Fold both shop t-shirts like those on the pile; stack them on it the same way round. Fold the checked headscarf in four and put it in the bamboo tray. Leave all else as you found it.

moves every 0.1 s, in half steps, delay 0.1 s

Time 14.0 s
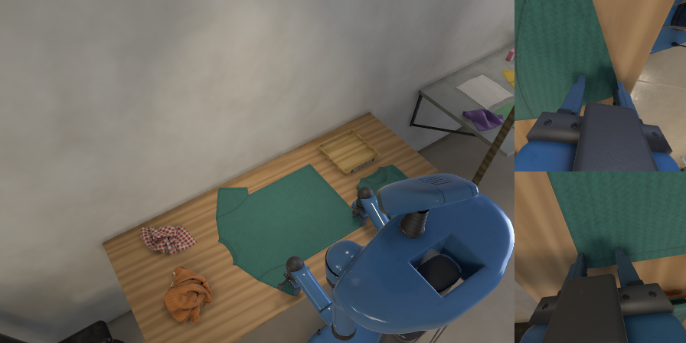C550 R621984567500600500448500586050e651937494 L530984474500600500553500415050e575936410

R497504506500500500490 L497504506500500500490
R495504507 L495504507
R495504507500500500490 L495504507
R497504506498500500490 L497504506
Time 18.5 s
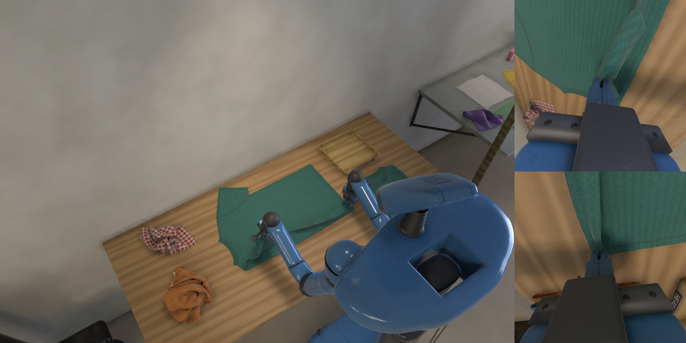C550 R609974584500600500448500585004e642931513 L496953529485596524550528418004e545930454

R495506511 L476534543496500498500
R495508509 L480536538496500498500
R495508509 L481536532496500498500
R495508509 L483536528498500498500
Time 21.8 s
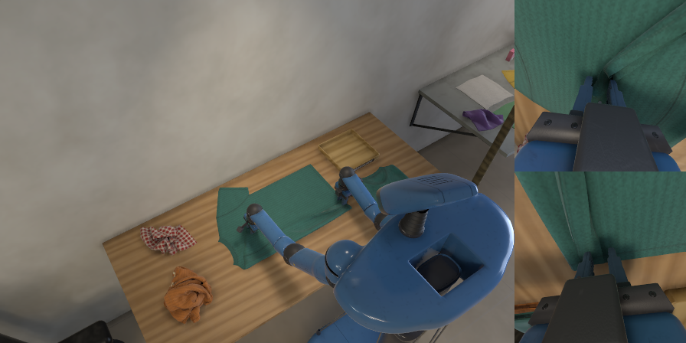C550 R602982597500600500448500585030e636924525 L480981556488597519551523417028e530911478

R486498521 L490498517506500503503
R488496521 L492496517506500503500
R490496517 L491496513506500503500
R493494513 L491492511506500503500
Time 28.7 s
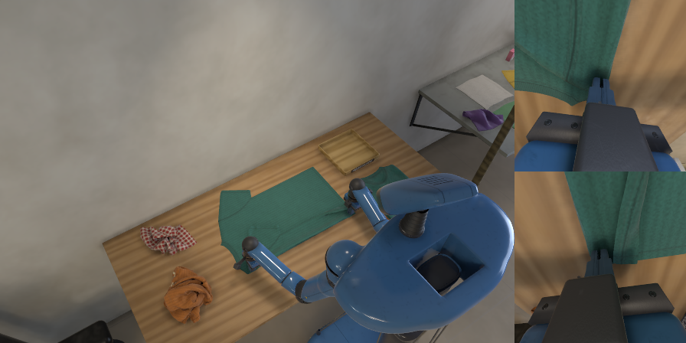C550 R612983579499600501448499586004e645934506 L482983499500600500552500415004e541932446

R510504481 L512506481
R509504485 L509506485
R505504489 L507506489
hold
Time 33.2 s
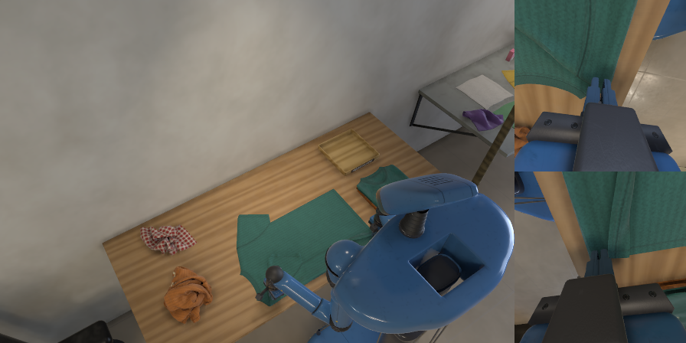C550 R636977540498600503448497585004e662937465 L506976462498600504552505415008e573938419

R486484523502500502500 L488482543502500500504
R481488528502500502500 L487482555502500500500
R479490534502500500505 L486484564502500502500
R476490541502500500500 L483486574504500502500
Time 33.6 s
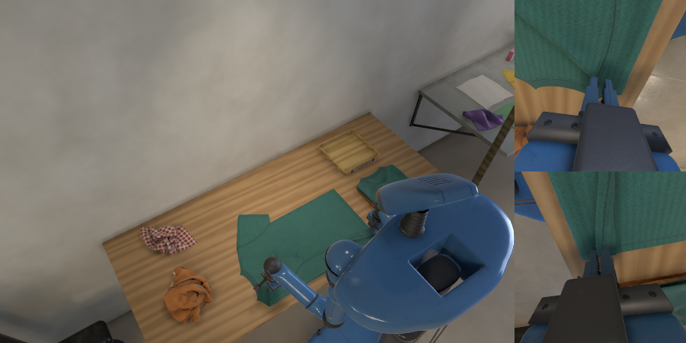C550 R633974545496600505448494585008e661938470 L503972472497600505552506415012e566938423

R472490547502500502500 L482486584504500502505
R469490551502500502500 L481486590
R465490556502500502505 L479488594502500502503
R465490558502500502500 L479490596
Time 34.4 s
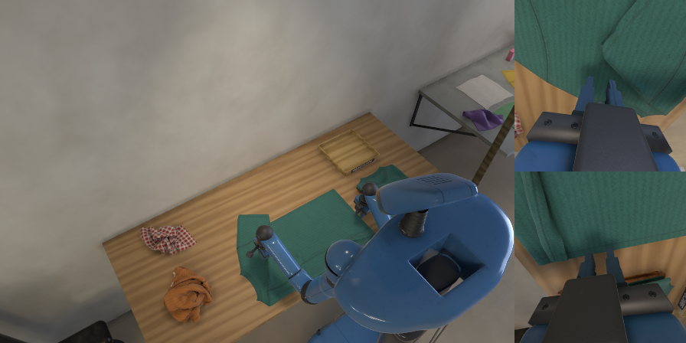C550 R619970568495600507448491585022e651937494 L494967511495600508552509415024e546933448

R472488547498500498503 L478492581498500498503
R474490545496500496500 L479494574498500498500
R476490541496500496503 L480494568498500498500
R477490536496500498500 L480494564498500498500
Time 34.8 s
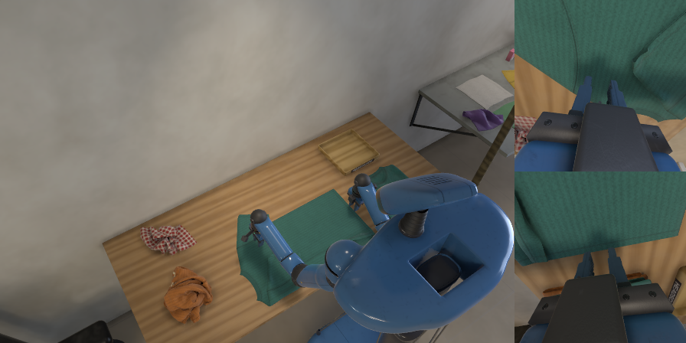C550 R613968579497600505448494585028e646934506 L489966529497600504552505415030e537924463

R479492534496500498500 L483496558498500498504
R483492530 L485496550498500498500
R485492528498500498504 L484496546498500498500
R486494523 L488496539
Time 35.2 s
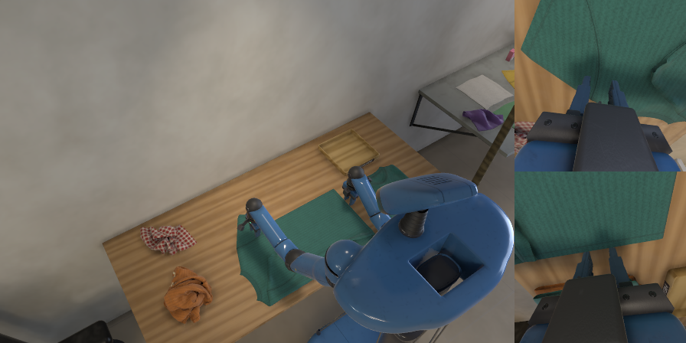C550 R608966586499600502448498585031e641930515 L485965542499600502552502415034e531914475

R488494521498500500500 L489498535498500500500
R490494519498500500500 L489498533
R492494517 L491498529500500500503
R495498509500500498500 L496498517
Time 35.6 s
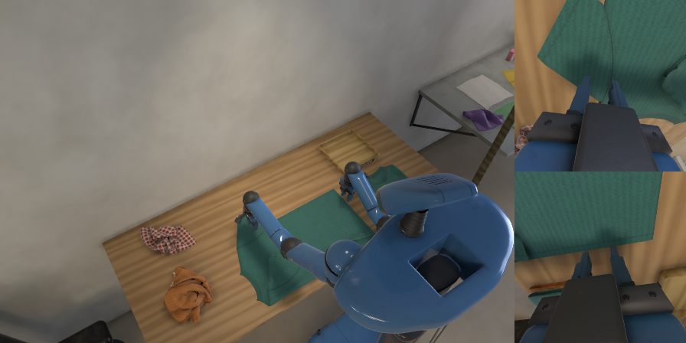C550 R605965591499600500448500585035e638926521 L483965550500600500552500415034e526904483

L498498504
R500498500
hold
hold
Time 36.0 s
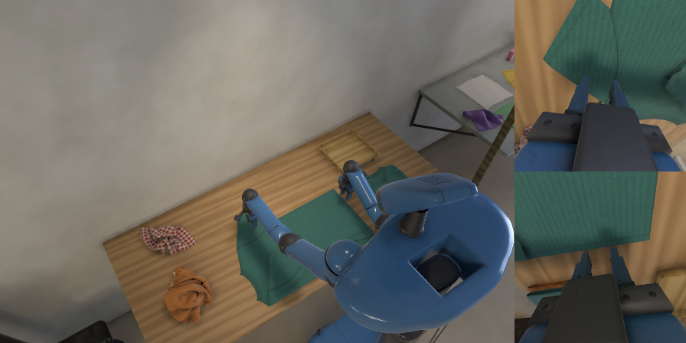C550 R605964593500600500448500585035e637925522 L482965552500600500552500415037e525901485

hold
B502500500
B506500500
B513500500
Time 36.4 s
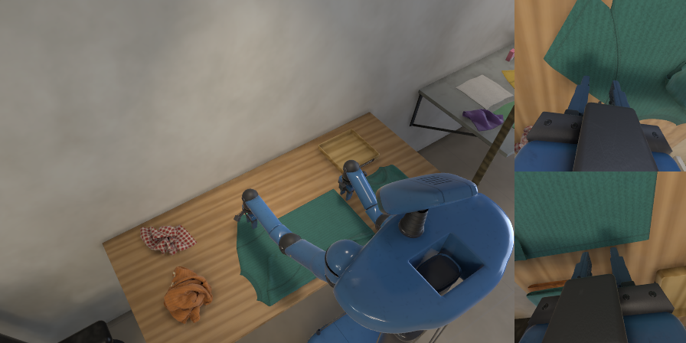C550 R604964593500600500448500585035e637925523 L482964553500600500552500415037e525901485

B519500500
B523500500
B526500500
B528500500
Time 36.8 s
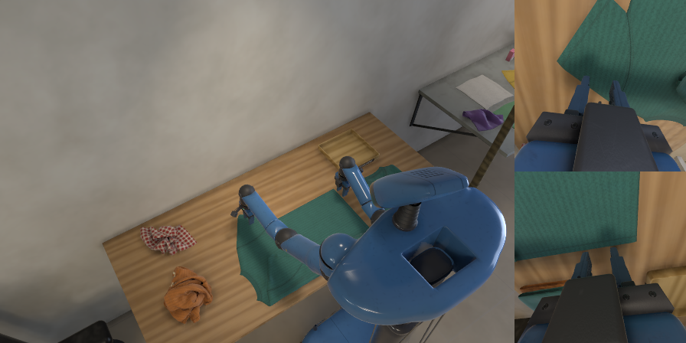C550 R600964600500600500448500585035e633925529 L477965560500600500552500415037e521901492

B526500500
B523500500
B519500500
B513500500
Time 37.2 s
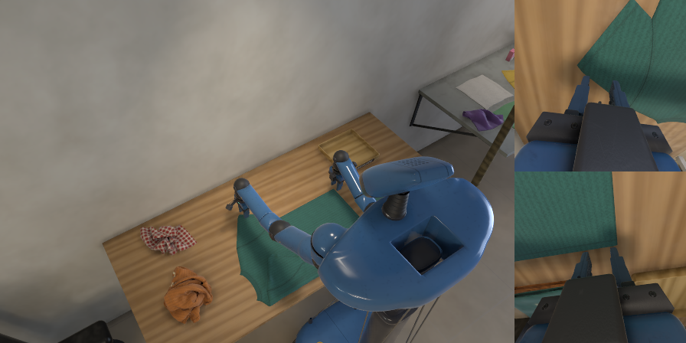C550 R594965610500600500448500585035e627925539 L471965570500600500552500415037e515901501

B507500500
hold
hold
hold
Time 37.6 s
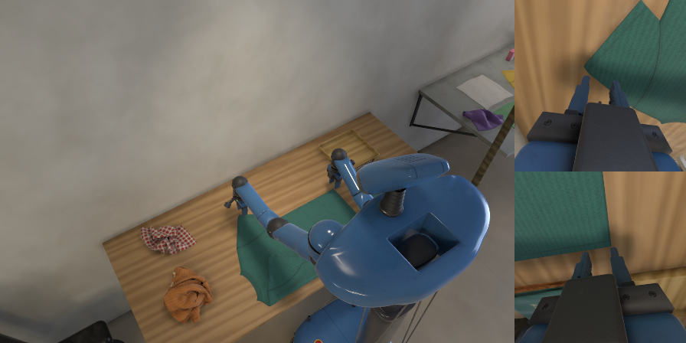C550 R592965612500600500448500585035e625925542 L470965572500600500552500415037e513901505

hold
hold
hold
hold
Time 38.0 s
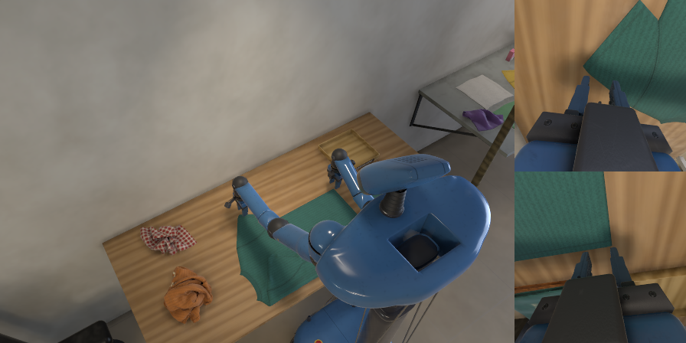C550 R593964612500600500448500585035e625925542 L470965572500600500552500415037e513901505

hold
hold
R500504500 L500504500
R500520500e500518500 L500520500e500518500
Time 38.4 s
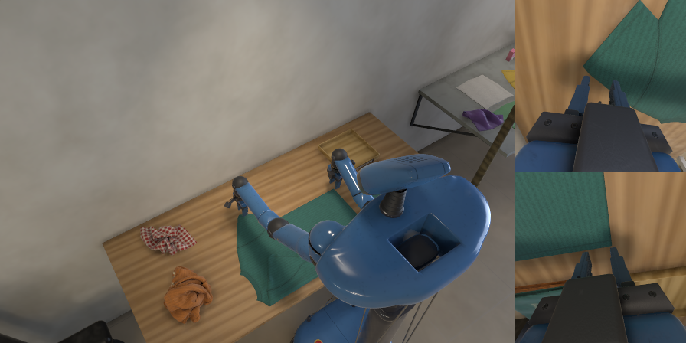C550 R593964612500600500448500585035e625925542 L470965572500600500552500415037e513901505

R500536500e500536500 L500536500e500536500
R500546500e500544500 L500546500e500544500
R500546500e500542500 L500546500e500542500
R500542500e500542500 L500540500e500542500
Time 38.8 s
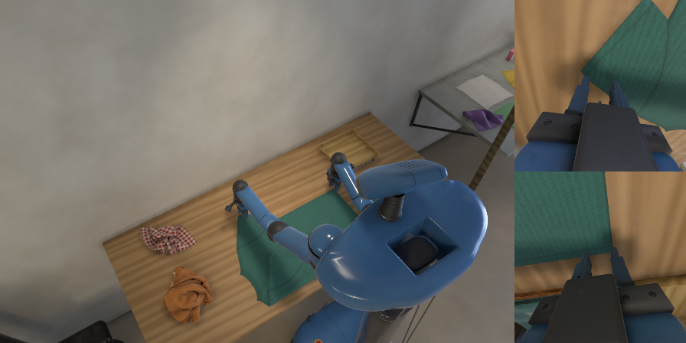C550 R593973612500600500448500585035e625932542 L470973572500600500552500415037e513907505

R500528500e498540502 L500528500e500542500
R500510500 L500512500
hold
hold
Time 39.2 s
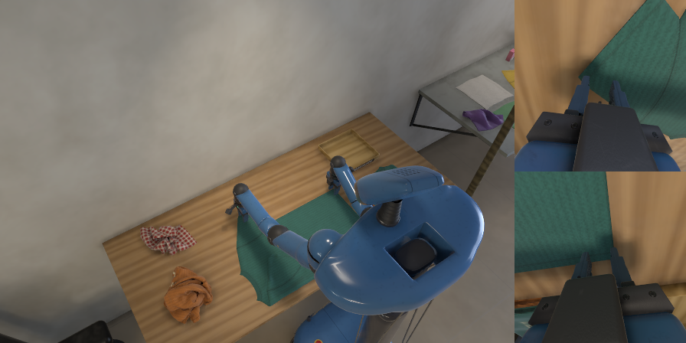C550 R592978612500600500448500585035e625939542 L470978572500600500552500415037e513915505

R502502498
hold
hold
R500504500 L500504500
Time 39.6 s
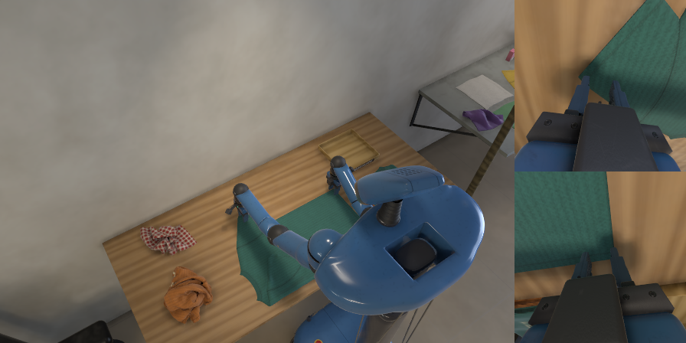C550 R593978612500600500448500585035e625939542 L470978572500600500552500415037e513915505

R500508500 L500508500
R502514498 L498512500
R504516500 L498516500
R504518500 L498516500
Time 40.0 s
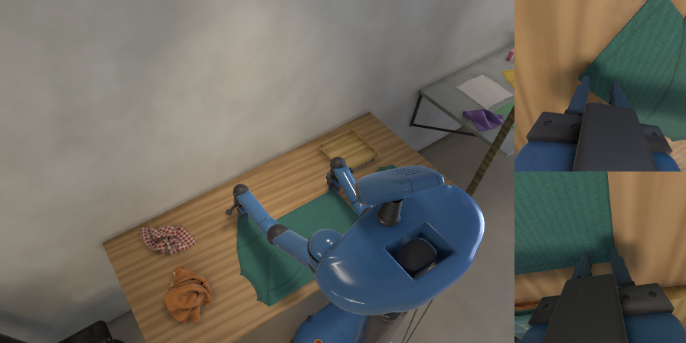C550 R593981612500600500448500585035e625939542 L470981572500600500552500415037e513914505

R502518500 L498516500
R502514500 L498514502
R502510500 L500510500
L500504500500500500497
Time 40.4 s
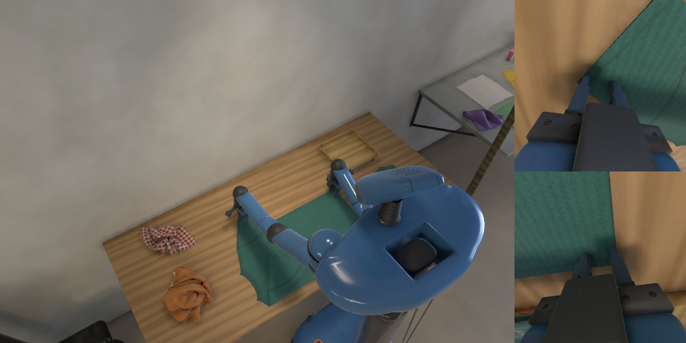C550 R593984612500600500448500585035e626940541 L469984572500600500552500415037e512913506

R500504500 L500504500500500500496
L500504500500500500509
hold
hold
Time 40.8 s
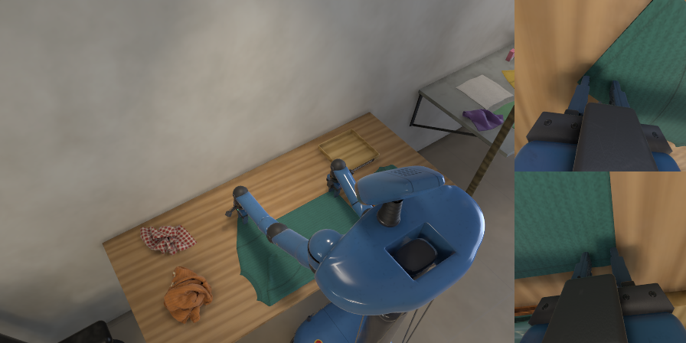C550 R593984612500600500448500585035e626940541 L469984572500600500552500415033e512913506

hold
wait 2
R502504498500500500495 L502504498498500500494
R504504496500500500490 L504504496498500500490
R503504494 L503504494500500500490
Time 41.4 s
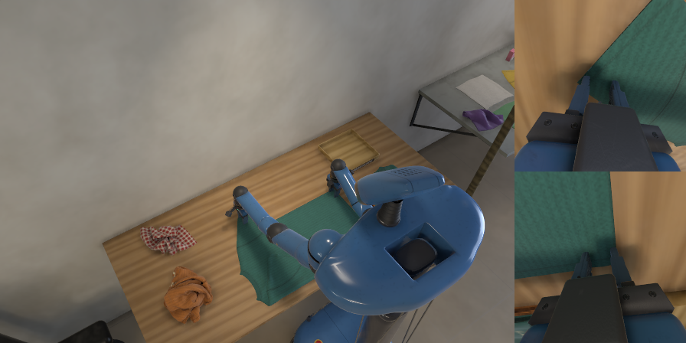C550 R594984612500600500448500585035e626940541 L469984572500600500552500415036e512913506

R503504494500500500490 L505504493500500500490
R503504494 L505504491500500500491
R503504494500500500490 L503504494500500498490
R503504494498500500490 L503504494498500498490
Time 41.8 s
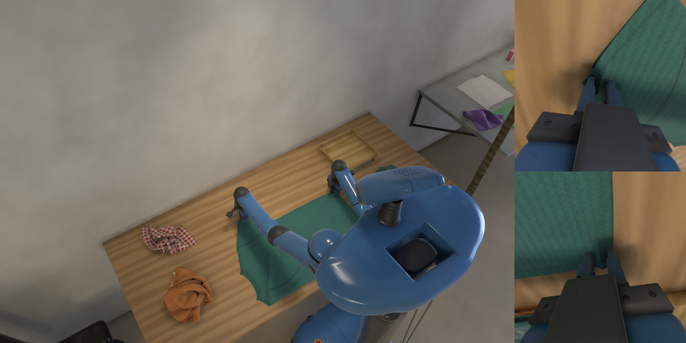C550 R594984611500600500448500585018e627941540 L470984571500600501552501415016e513915504

R504504496500500500492 L503504494498500500492
R503504494500500500500 L505504493
R503504494 L505504493500500500495
R503504494 L505504493
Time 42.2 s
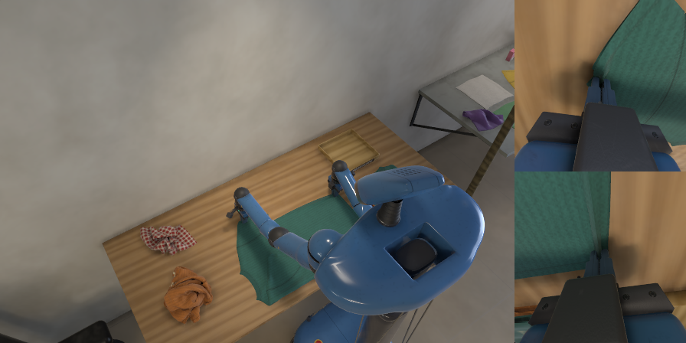C550 R595984610500600500448500585006e627941539 L471984570500600500552500415004e514917503

R503504494 L503504494
hold
L502504496
R502504498
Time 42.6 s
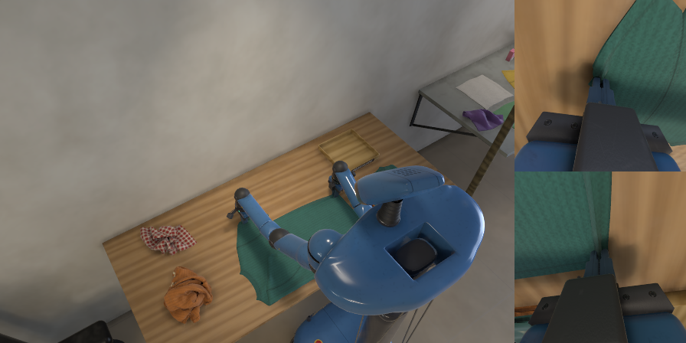C550 R595984609500600500448500585006e628942538 L471984569500600500552500415003e515919502

hold
hold
R502500496502500502500 L504496496502500502500
R502496496 L507484491504500504500
R504492496504500502500 L509476487506500503500
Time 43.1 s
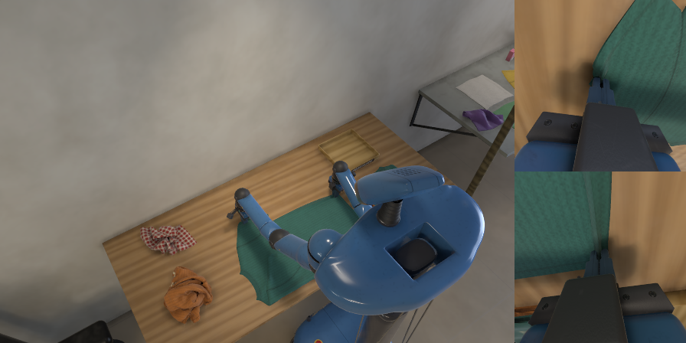C550 R596984609499600501448499585006e628942537 L471983569499600501552501415003e515920501

R504488496506500503500 L507474487509500505500
R503488494506500503500 L509474485509500505500
R501488494504500504500 L510472483509500505500
R501488494507500505500 L510470483509500505500
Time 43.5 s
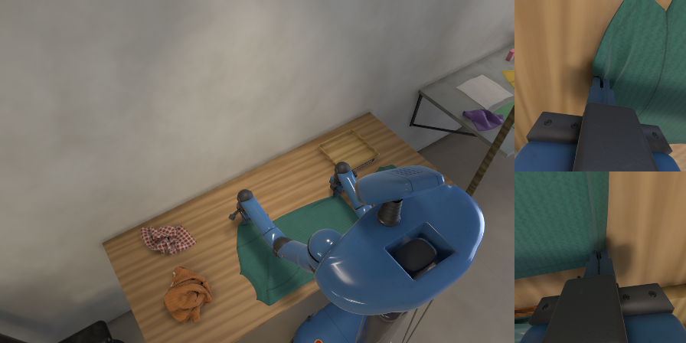C550 R596982608497600505448495585006e629944535 L473978566495600507552508415003e519928495

R503486494507500505500 L510468481511500505500
R505486491508500503500 L514466477511500507500
R507484491509500505500 L516464474513500507500
R507484489509500505500 L519462470513500509500
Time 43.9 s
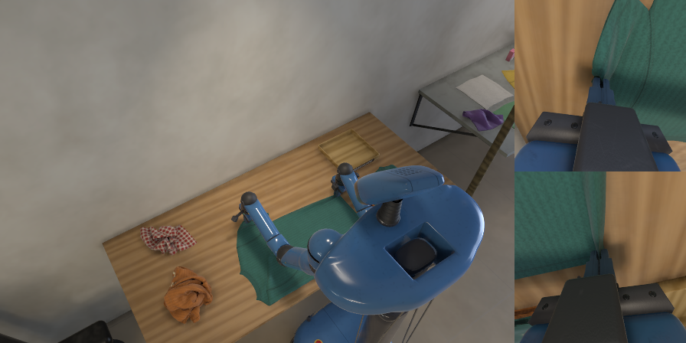C550 R597978606494599511448487585006e632946530 L476970561490598516551519416003e525936486

R507484489511500505500 L521462466515500509500
R507484487511500507500 L524462461515500509500
R509484487511500507500 L526462455513500507500
R511484485511500507500 L529464451511500507500
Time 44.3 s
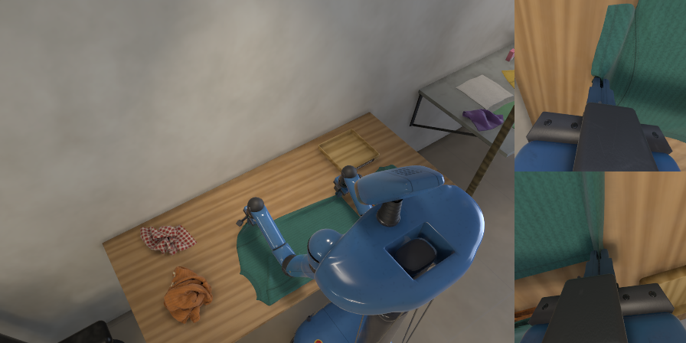C550 R598975604489598517449479583006e634947526 L480962554484595526550530419003e529941479

R510484483513500507500 L533466449511500507500
R512486481513500509500 L535472444511500507500
R512488481513500509500 L536476440513500507500
R512492479513500509500 L538482436513500507500
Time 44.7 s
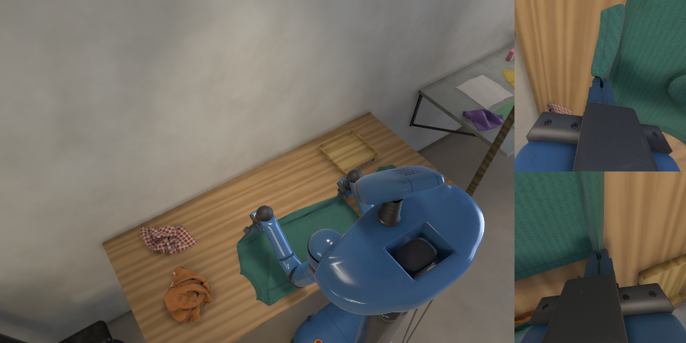C550 R601972600484595526450469581006e638950518 L487955543479592534548540422003e536947468

R514494479513500509500 L538488434511500507500
R514498479513500507500 L538496436
R514500479511500505500 L540504436
R512504481509500505500 L538512438
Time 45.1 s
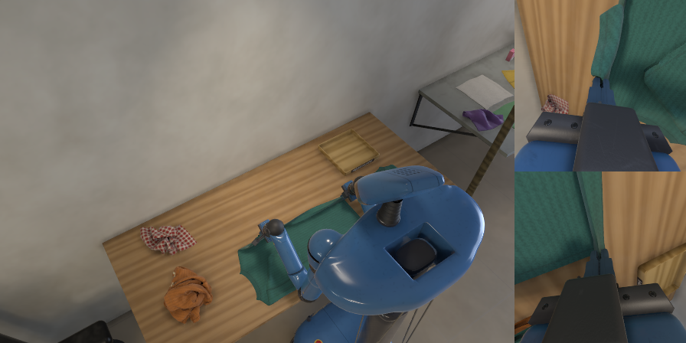C550 R603970596478591536453458577006e642952507 L496952528475588541546548425003e546951454

R512506481509500505500 L536518440
R510508481509500505500 L535522442
R510508483509500505500 L533526445
R511510485509500505500 L531530451
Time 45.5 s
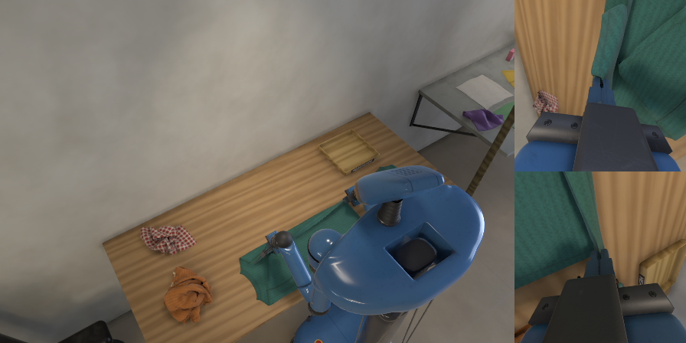C550 R606972591474587542454451574006e646952498 L504955515475588541546548425003e556952439

R509512485508500503500 L528534455
R507512485506500503500 L524536459502500502500
R507512487504500504500 L521536464504500504500
R507512489504500504500 L519534468504500504500
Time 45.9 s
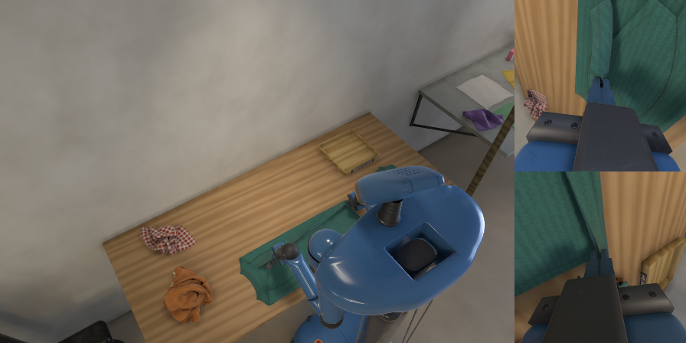C550 R608974588471584546456445571006e649951489 L511963505475588541546548425003e568949424

R507512491504500504500 L517532472504500504500
R505512493504500502500 L516532476504500502500
R503512494504500502500 L512530479504500502500
R503512494504500502500 L510528481504500502500
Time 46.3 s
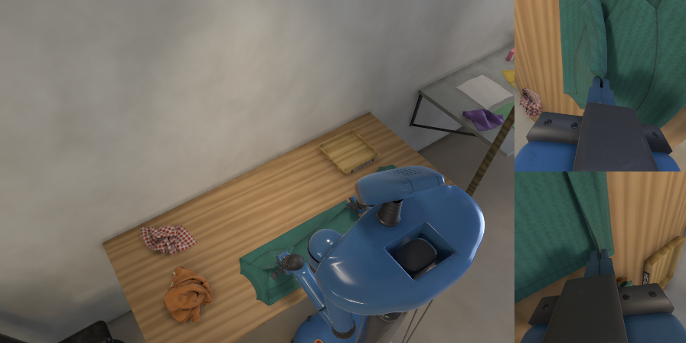C550 R609977586470582549457442570005e650950484 L514970499473586544544552427003e577943412

R504510496 L510526483504500502500
R502508496502500502500 L509524487
R502508496502500502500 L507522489502500504500
R502506496502500502500 L505520489
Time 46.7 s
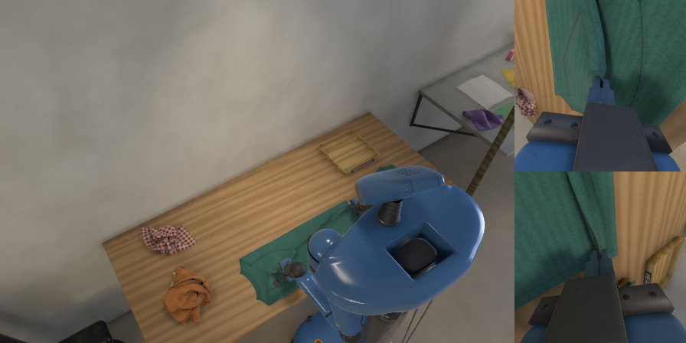C550 R610979585469580551458440568005e651950480 L517976495472584546544554428003e583939407

R502506498502500502500 L505518489502500502500
R502504498 L503510494
L502504498
hold
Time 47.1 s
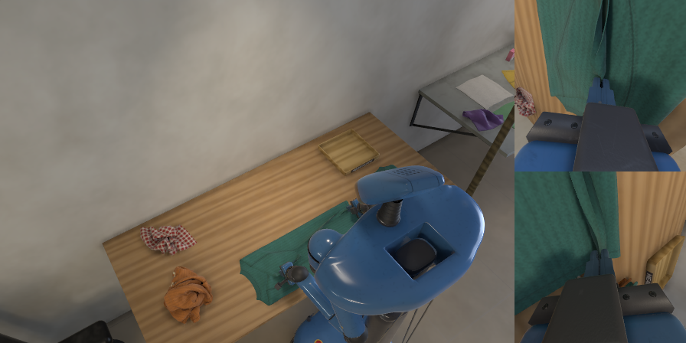C550 R610980584468579552459439567006e651949479 L518980493471583547543556429003e586936404

hold
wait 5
R498498504 L498498502500500500510
R497496506500500500507 L496496504500500500509
R498496504 L496496504
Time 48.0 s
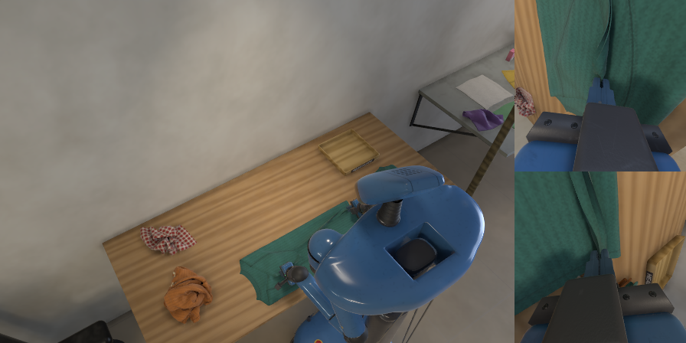C550 R610980585468579552459439567006e651949479 L517980493471583547543556429003e586936404

R498496502500500500512 L498496504500500500515
R498496502 L500496502
R498496502502500500514 L500496500500500500511
R500496502 L500496500
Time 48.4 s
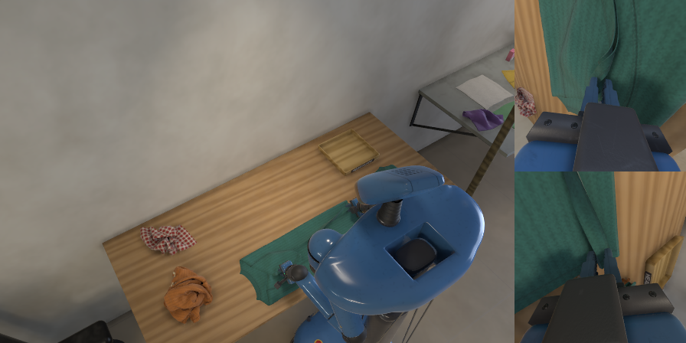C550 R610980585468579552459439567017e651949480 L517979494471583547543556429012e585937405

R500496500
R502496496498500500500 L500496498498500498500
R503498492496500498500 L503496494496500496500
R507498487496500498500 L507496489496500496500
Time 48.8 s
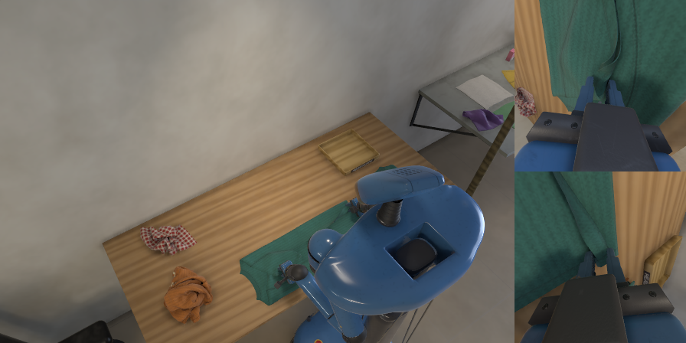C550 R610979585468579552459439567023e651949480 L517978494471584547544555429024e585937405

R510498483496500498503 L509498487494500497500
R516498476496500496500 L510498481494500497500
R517500472496500496500 L512498479494500497500
R517500470496500498500 L516498474494500497500
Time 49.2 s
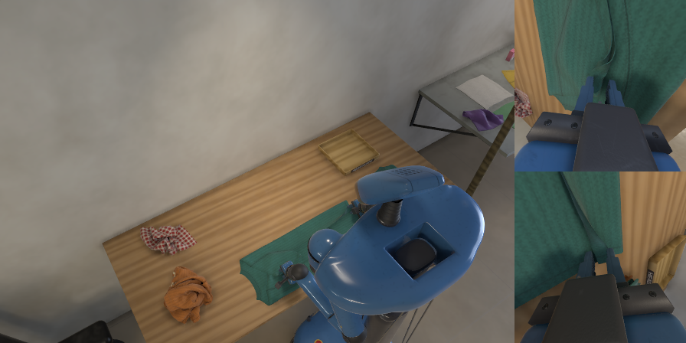C550 R612979581469581550457442569023e651949477 L519978491474586543545551426024e586937405

R517500472496500498500 L516498476496500496500
R512498483 L511498485
hold
R500500500 L500500500498500500500
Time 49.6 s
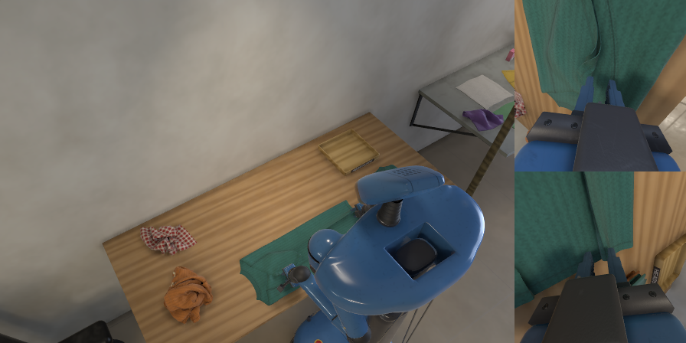C550 R616978576470583547457444571026e652947473 L522977486475588541546547425024e589934403

hold
hold
hold
L500500500
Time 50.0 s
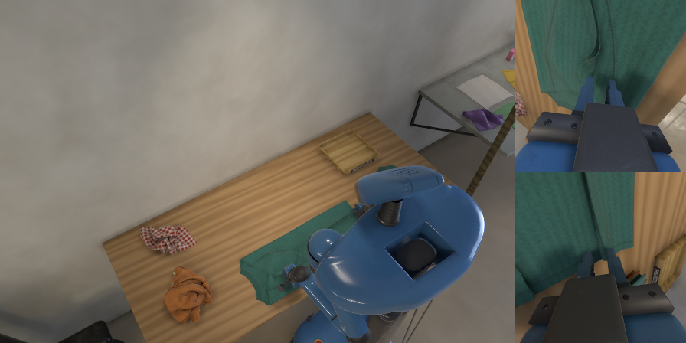C550 R616978576470583547457444571026e652947472 L522977486475588540546547425024e588934403

hold
R500500500
L500498500
R500492500e502490500 L500490500e502492502
R500476500e502476500 L500476500e502476502
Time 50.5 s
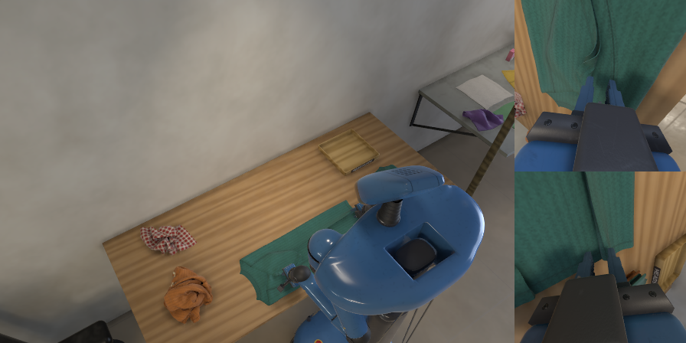C550 R616978576470583547457444571026e652947472 L522977486475588540546547425024e588935403

R500460500e502462500 L500462500e502462502
R500450500e500458500 L500452500e500458502
R500446500e500458502 L500446500e500458502
R500452500e500458502 L500452500e500458500
